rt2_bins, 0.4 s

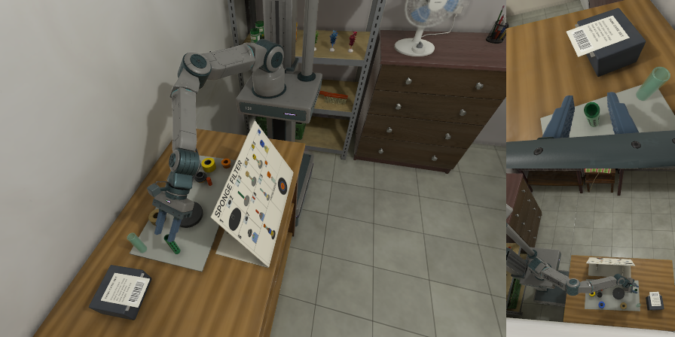R 874 -68 131, 71 -13 -69, -17 -99 1, 41. Base. Camera 1116 361 824, -60 -28 -75, -33 94 -9

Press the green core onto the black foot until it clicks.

0 133 127 97 128 128 128 160 128 128 128
